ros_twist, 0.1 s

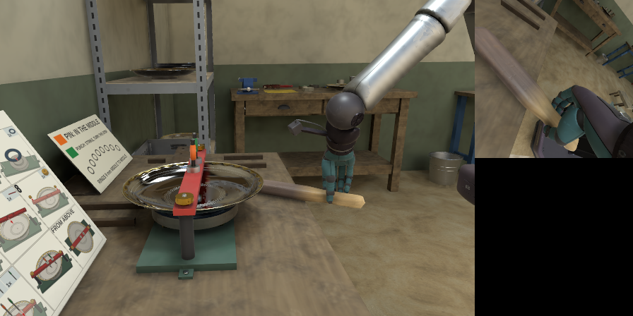R 491 -54 821, 3 14 -99, -25 -96 -14, 31, tips 15 21 124, 21 70 126, 4 65 126, -12 61 121, -27 63 109. Base. Camera 754 723 1147, -4 -96 -28, -100 5 -1

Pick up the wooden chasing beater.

twist: {linear: {x: 0.000, y: 0.000, z: 0.000}, angular: {x: 0.00, y: 0.00, z: 0.00}}
gripper: {position: 0.033}
thumb: {thumb_x: 0.000, thumb_y: -0.033, thumb_z: 0.000}
index: {index_x: -0.002, index_y: 0.012, index_z: 0.001}
middle: {middle_x: -0.001, middle_y: 0.022, middle_z: -0.010}
ring: {ring_x: 0.000, ring_y: 0.021, ring_z: 0.001}
little: {little_x: -0.001, little_y: 0.020, little_z: 0.000}
cmd_vel: {linear: {x: 0.000, y: 0.000}, angular: {z: 0.00}}
